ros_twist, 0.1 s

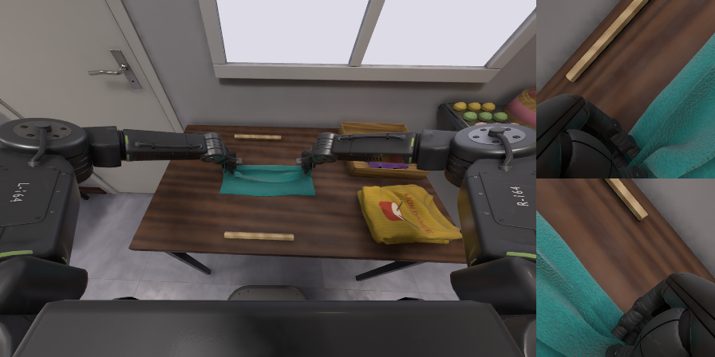R 566 -145 792, -14 -2 -99, 98 14 -14, 5, tips 13 31 104, 17 48 106, 3 48 105, -11 43 103, -23 43 92. L 566 142 792, -14 2 -99, -98 13 14, 4, tips 14 -29 105, 19 -47 106, 3 -45 106, -11 -40 103, -23 -40 92. Base. Head 0 54. Camera 128 0 1341, 59 0 -81, 0 -100 0

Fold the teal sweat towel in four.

right_twist: {linear: {x: -0.015, y: 0.001, z: -0.006}, angular: {x: 0.00, y: -0.13, z: 0.01}}
right_gripper: {position: 0.000}
right_thumb: {thumb_x: 0.000, thumb_y: 0.000, thumb_z: 0.000}
right_index: {index_x: 0.000, index_y: 0.000, index_z: 0.000}
right_middle: {middle_x: 0.000, middle_y: 0.000, middle_z: 0.000}
right_ring: {ring_x: 0.000, ring_y: 0.000, ring_z: 0.000}
right_little: {little_x: 0.000, little_y: 0.000, little_z: 0.000}
left_twist: {linear: {x: -0.015, y: 0.004, z: -0.005}, angular: {x: 0.00, y: -0.10, z: 0.00}}
left_gripper: {position: 0.000}
left_thumb: {thumb_x: 0.000, thumb_y: 0.000, thumb_z: 0.000}
left_index: {index_x: 0.000, index_y: 0.000, index_z: 0.000}
left_middle: {middle_x: 0.000, middle_y: 0.000, middle_z: 0.000}
left_ring: {ring_x: 0.000, ring_y: 0.000, ring_z: 0.000}
left_little: {little_x: 0.000, little_y: 0.000, little_z: 0.000}
cmd_vel: {linear: {x: 0.000, y: 0.000}, angular: {z: 0.00}}
head: {pan: 0.00, tilt: 0.00}
